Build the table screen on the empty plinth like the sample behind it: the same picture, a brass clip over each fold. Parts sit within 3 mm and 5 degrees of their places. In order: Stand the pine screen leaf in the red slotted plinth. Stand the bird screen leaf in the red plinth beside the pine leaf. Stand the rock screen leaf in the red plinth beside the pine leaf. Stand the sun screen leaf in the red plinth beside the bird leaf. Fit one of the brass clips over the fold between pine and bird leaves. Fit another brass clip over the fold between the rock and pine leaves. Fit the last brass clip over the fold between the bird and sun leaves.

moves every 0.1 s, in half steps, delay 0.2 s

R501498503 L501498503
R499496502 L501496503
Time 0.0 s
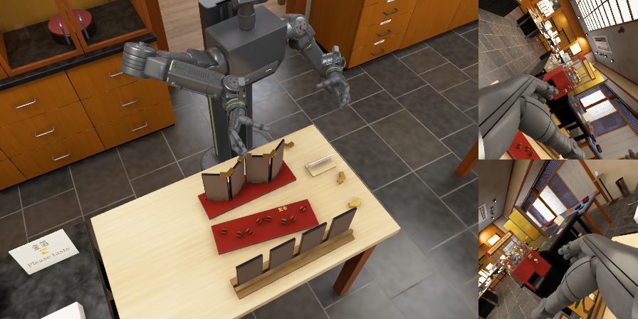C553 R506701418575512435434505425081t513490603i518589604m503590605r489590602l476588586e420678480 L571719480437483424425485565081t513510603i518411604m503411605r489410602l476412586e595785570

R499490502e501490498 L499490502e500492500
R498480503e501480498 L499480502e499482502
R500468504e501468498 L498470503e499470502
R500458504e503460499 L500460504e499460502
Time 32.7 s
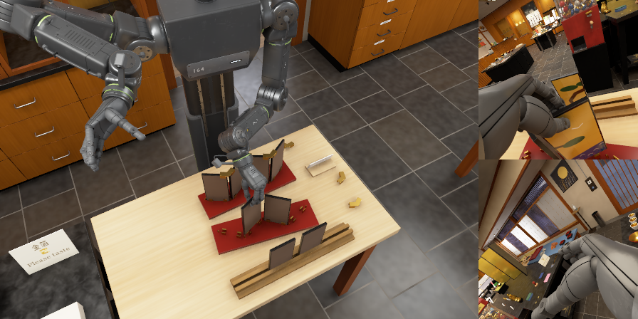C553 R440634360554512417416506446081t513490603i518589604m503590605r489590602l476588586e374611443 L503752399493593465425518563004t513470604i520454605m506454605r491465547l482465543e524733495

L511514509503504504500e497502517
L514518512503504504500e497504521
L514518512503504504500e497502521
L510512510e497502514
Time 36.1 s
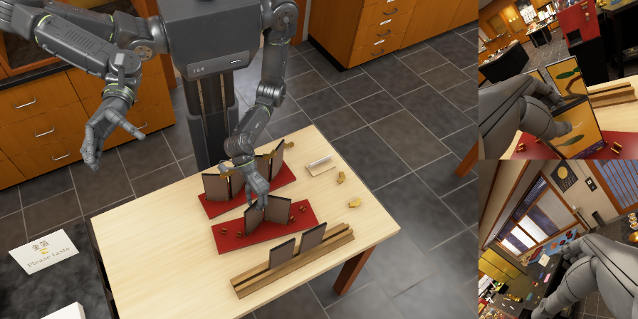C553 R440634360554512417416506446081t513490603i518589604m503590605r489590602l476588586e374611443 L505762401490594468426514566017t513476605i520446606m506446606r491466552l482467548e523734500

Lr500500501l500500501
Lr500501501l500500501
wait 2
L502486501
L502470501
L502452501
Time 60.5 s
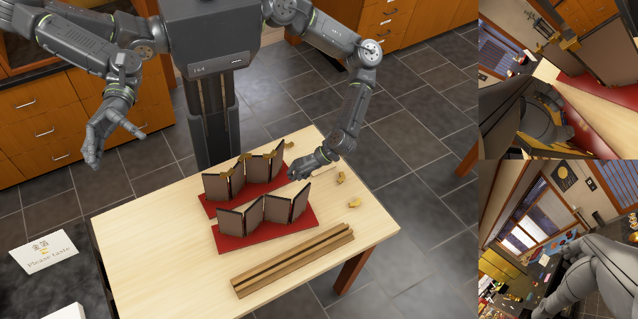C553 R440634360554512417416505446081t513490603i518589604m503590605r489590602l476588586e374611444 L546767430490599490600510499030t513482605i520439605m506440606r492466556l482467550e594694495

L610558549498566478500
L610558549498564478500e496500479
L609558548500564479500e496494470
L604558547501562478500e494498469
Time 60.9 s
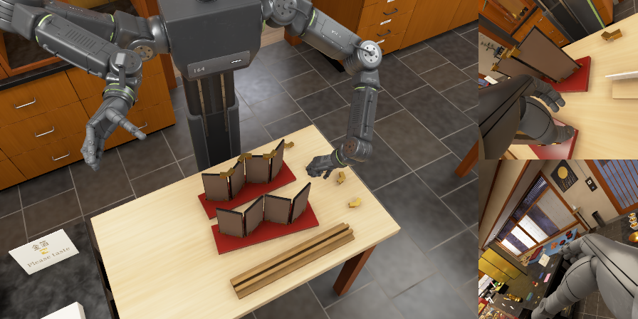C553 R440634360554512417416505446081t513490603i518589604m503590605r489590602l476588586e374611444 L565777439498599490592498460030t513482605i520439605m506440606r492466556l482467550e593694494

L589560538502552480500
L567564531502540485500
L541558521501524489500
L521546512501514494500
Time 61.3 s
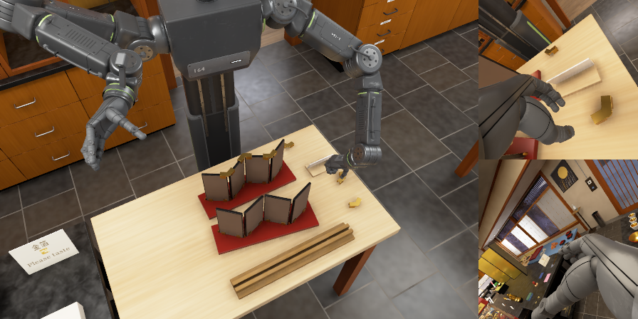C553 R440634360554512417416505446081t513490603i518589604m503590605r489590602l476588586e374611444 L583787446505599489571488430030t513482605i520439605m506440606r492466556l482467550e592694489

L508528507
hold
hold
hold
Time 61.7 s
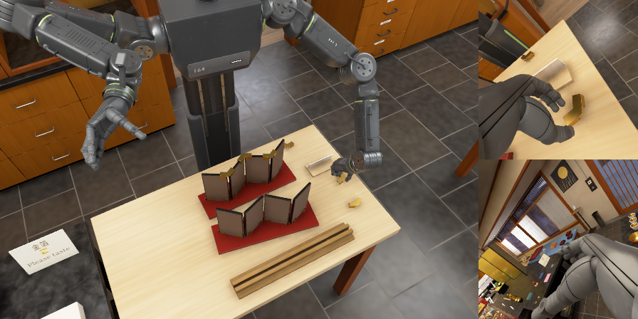C553 R440634360554512417416505446081t513490603i518589604m503590605r489590602l476588586e374611444 L589796449508599489562486423030t513482605i520439605m506440606r492466556l482467550e588699486

hold
hold
hold
L497498501
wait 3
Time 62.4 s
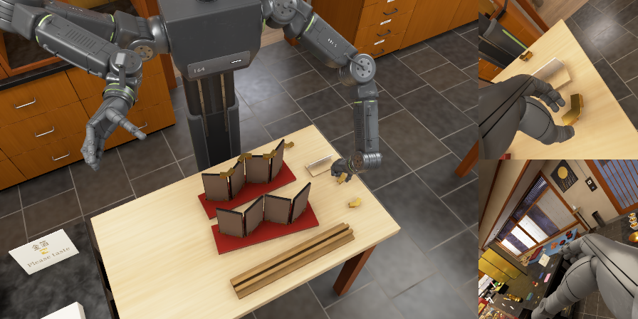C553 R440634360554512417416505446081t513490603i518589604m503590605r489590602l476588586e374611444 L589797449508599489562486423030t513482605i520439605m506440606r492466556l482467550e588699486

L499510502
L496522503500498500500t500497500i500503500m500503500
L496530503t500494499m500503499r500500499
L496530503t500496500m500503500r499500500
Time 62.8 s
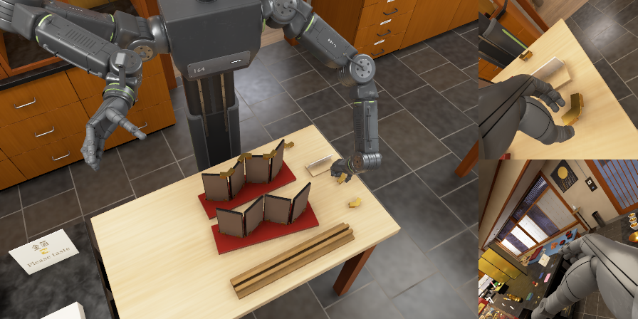C553 R440634360554512417416505446081t513490603i518589604m503590605r489590602l476588586e374611444 L589797449509599489562486423030t513482605i520439605m506440606r492466556l482467550e588699486

Lt500494500i500506500m500505500
L499508502
Lt500496500i500506500m500505500
Lt500495500i500506500m500506500r501500500
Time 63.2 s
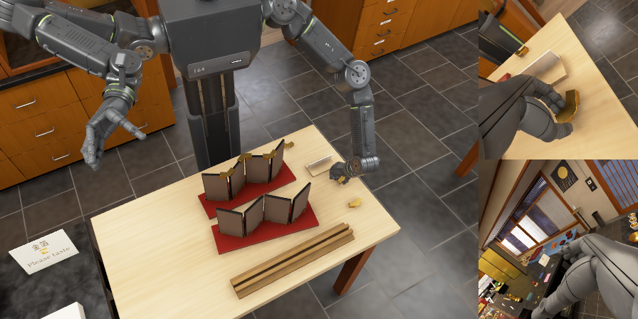C553 R440634360554512417416505446081t513490603i518589604m503590605r489590602l476588586e374611444 L588802449508599489563486423020t513476605i520444606m506444605r491466555l482467550e584703484

Lt499497500i500506500
Lt500497499i500502499m500501499
Lt501488496i499504498m499503498r500500499l500500499
Lt502479492i498507497m499507496r500500497l500500498
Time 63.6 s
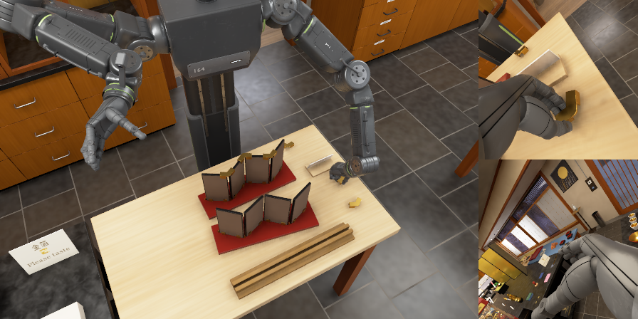C553 R440634360554512417416505446081t513490603i518589604m503590605r489590602l476588586e374611444 L589802449509599489563486423014t513475605i520449606m506449606r492466556l482467550e584703483

Lt503476490i498511496m499510495
L499496502t503478491m499511495l501500498
L499484502i498512496r500500498l501499498
L497468501500498500500r500500498
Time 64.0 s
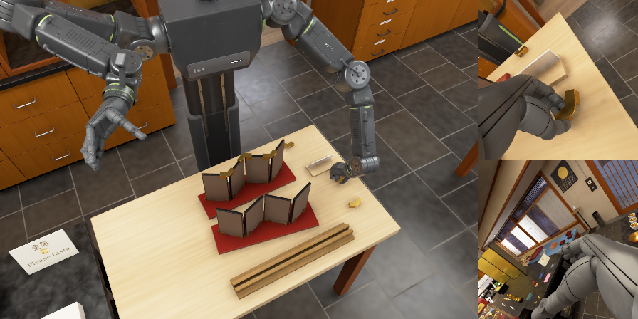C553 R440634360554512417416505446081t513490603i518589604m503590605r489590602l476588586e374611444 L589802449509599489562486423011t513472604i520448605m505448605r492466553l482467548e584703483

L489448496499490502500m500511495r500500498l500500498
L474432490499478502500
L449424480499458506500t501480492i499513495r500500498l500500498e535462524
L429424471500442509500e529464526
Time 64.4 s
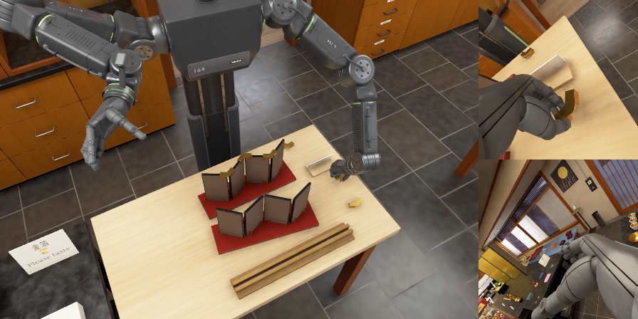C553 R440634360554512417416505446081t513490603i518589604m503590605r489590602l476588586e374611444 L587796448509599489565486425011t513472604i519448606m505448605r492466551l482466546e587700486

L414426465499430511500e525470525
L407426461500424512500r500499498l500499499
L405426460500422512500
L405426460501422510500
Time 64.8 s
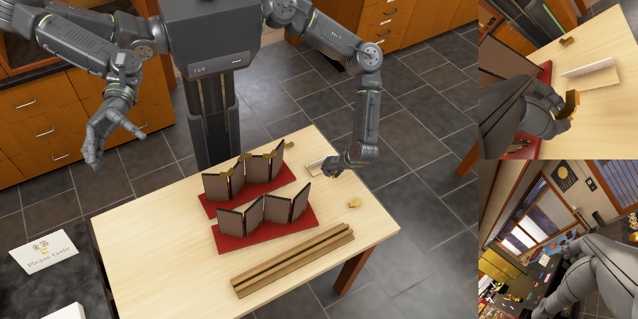C553 R440634360554512417416505446081t513490603i518589604m503590605r489590602l476588586e374611444 L575783443508599491587489452011t513472604i520449605m505448605r492466549l482466544e593693491

L405426460500422509500
L404424459500422509500r499499499l500500499
L404424459500422509500
L405426460501422507500
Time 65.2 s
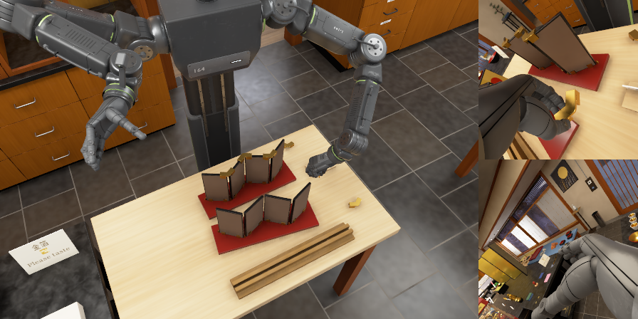C553 R440634360554512417416505446081t513490603i518589604m503590605r489590602l476588586e374611444 L559770436507600495600493497011t513472604i520449605m505448605r492465548l482465544e596689496

L404426459501422507500
L404428459501422507500
L405432458501422507500
L409440453502422505500
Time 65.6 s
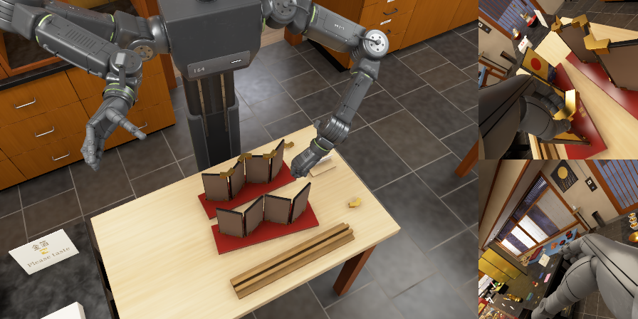C553 R440634360554512417416505446081t513490603i518589604m503590605r489590602l476588586e374611444 L543757428506600499590495543011t513472604i520449605m505448605r491465547l482465543e597687497

L416458446500420504500
L423476438501420503500e446564437
L433496435501426503500
L446508437501436503500
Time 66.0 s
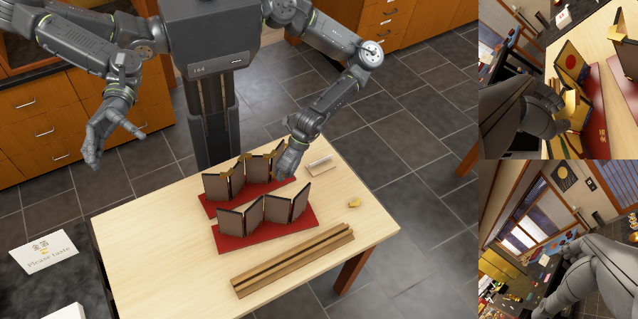C553 R440634360554512417416505446081t513490603i518589604m503590605r489590602l476588586e374611444 L527748419503600502561497579011t513472604i520449605m505448605r491465547l482465543e594692491

L461514451502452501500
L476516466500468500500
L488510484500482500500
L496506495
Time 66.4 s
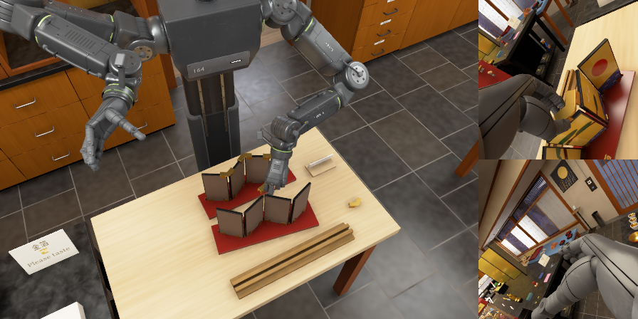C553 R440634359554512417416506446081t513490603i518589604m503590605r489590602l476588586e374611444 L518749409501600504529496596011t513472604i520449605m505448605r491465547l482465543e583703480

hold
L501500503
hold
hold
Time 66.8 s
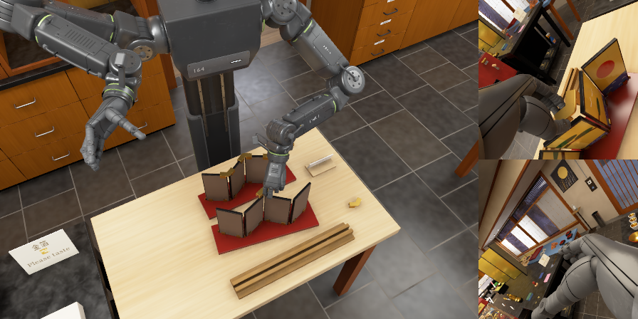C553 R440634360554512417416506446081t513490603i518589604m503590605r489590602l476588586e374611444 L517751407501600504524496597011t513472604i520449605m505448605r491465547l482465543e580706478

hold
L501506503
L502512505499498497500
L502516505
L500518504
L500516504500498500500
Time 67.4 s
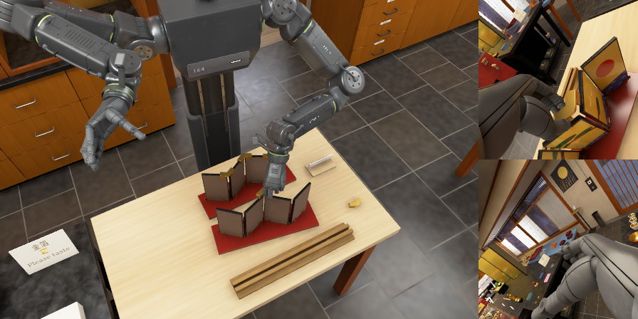C553 R440634360554512417416506446081t513490603i518589604m503590605r489590602l476588586e374611444 L517752407501600504524496597011t513472604i520449605m505448605r491465547l482465543e579706478

L501516503
L501512503
L501510503t502485495i498510497m499509497
L501506503t501495499i499503499m500503499
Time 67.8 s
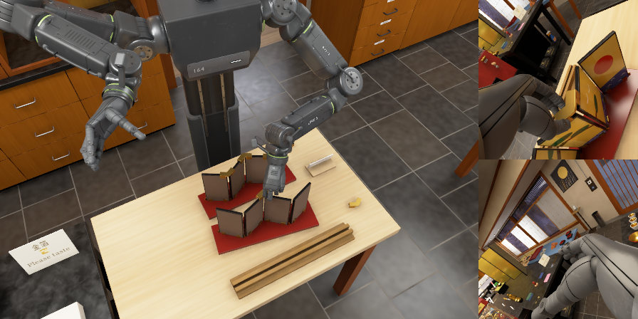C553 R440634360554512417416506446081t513490603i518589604m503590605r489590602l476588586e374611444 L517755408502600504522496597011t513472604i520449605m505448605r491465547l482465543e578707479

Lt500501500i500499500m500499500
Lt500501500i500499500
Lt500501500i500498500m500498500
Lt500502500i500498500m500498500
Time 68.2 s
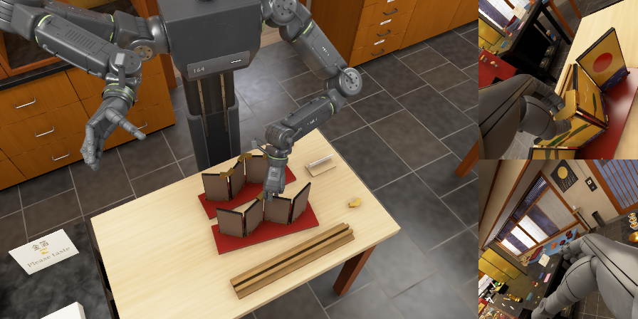C553 R440634360554512417416506446081t513490603i518589604m503590605r489590602l476588586e374611444 L517756408502600504522496597013t513474605i519448606m505448606r491465547l482465543e578708479

Lt500505500i500494500m500494500r500500501l500500501
Lt500506500r500502503l501502502
Lr500501505l500502504
Lr500501503l500501503
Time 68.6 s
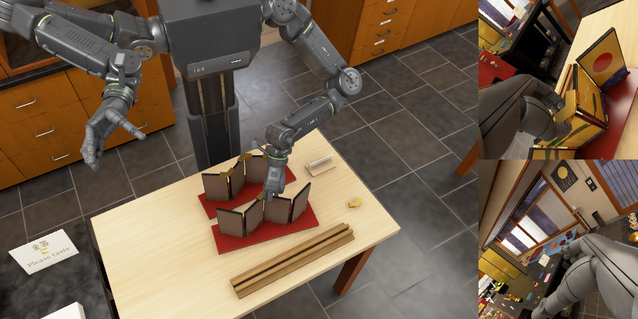C553 R440634360554512417416506446081t513490603i518589604m503590605r489590602l476588586e374611444 L517756408501600504522496597019t513476605i520445606m505445606r491465547l482465543e578708479

Lr500500502l500500502
Lr500500502l501500501
Ll501500501
Ll500500501
Lr500500502l500500501
Ll500500501
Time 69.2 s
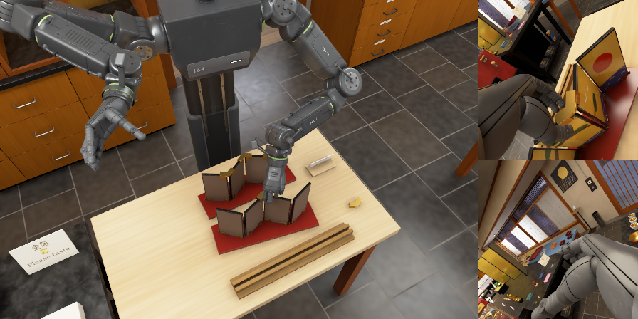C553 R440634360554512417416506446081t513490603i518589604m503590605r489590602l476588586e374611444 L517756408502600504522496597027t513481605i520441606m505441606r491466553l482467547e578708479

Lr500500502l500500501
Ll500500501
L501498503r500500501l500500501
L501488503l501500501
L500476504498498499500
L496470507494492499500
L492474514491482500500l500500501
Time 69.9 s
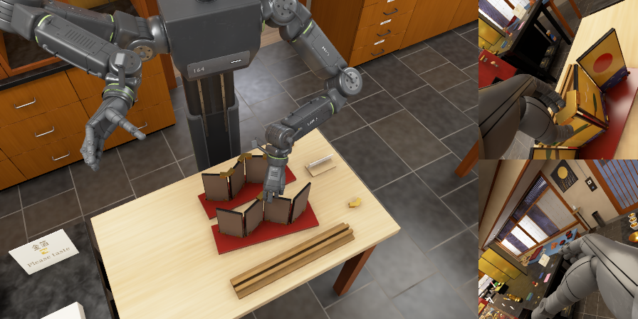C553 R440634360554512417416506446081t513490603i518589604m503590605r489590602l476588586e374611444 L517755408502600504522496597027t513481605i520441606m505441606r492466555l482467549e578708479

L487482518486472501500
L484492523481464501500
L482498524478460502500e471538523
L482502524478460502500
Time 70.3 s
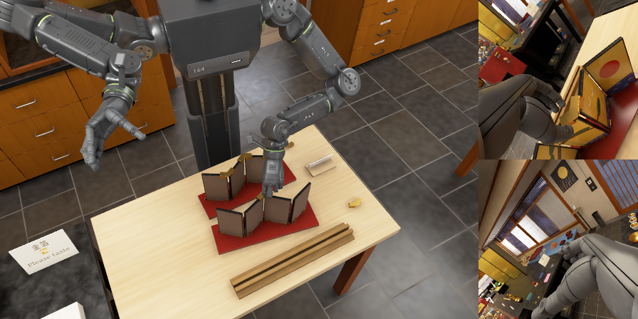C553 R440634360554512417416506446081t513490603i518589604m503590605r489590602l476588586e374611444 L516751409502600498510502599027t513481605i520441606m505441606r492466555l482467550e577709481

L486510520483470502500
L492520514490482501500
L498526508
L500524504
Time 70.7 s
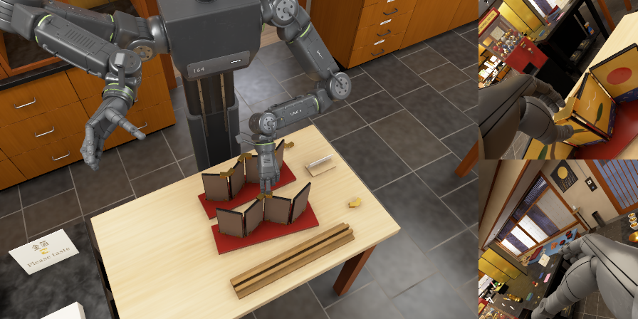C553 R440634360554512417416506446081t513490603i518589604m503590605r489590602l476588586e374611444 L513752412502599487489514598028t513481605i520441606m505441606r492466555l482467550e572716485

L500522504500498500500
L500526504
L502528505
L504534505
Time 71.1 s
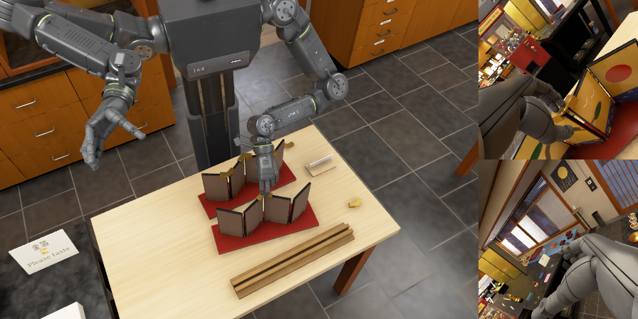C553 R440634360554512417416506446081t513490603i518589604m503590605r489590602l476588586e374611444 L512755413502599485486516598028t513481605i520440606m505440605r492466555l482467550e571718487

hold
L505530503i500501500
hold
L503526504
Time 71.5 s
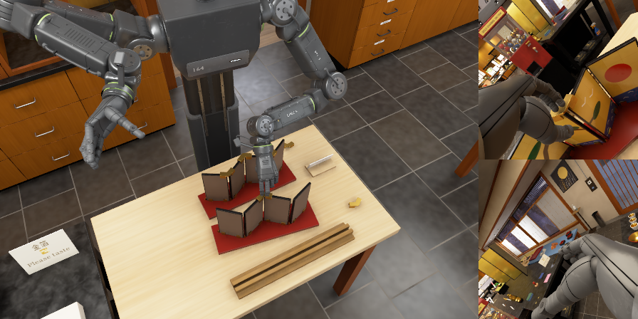C553 R440634360554512417416505446081t513490603i518589604m503590605r489590602l476588586e374611443 L512756413502598483486518597029t513481605i520440605m505440605r492466555l482467550e570718488

Li501501500
L503522504
L503508504
L503490504
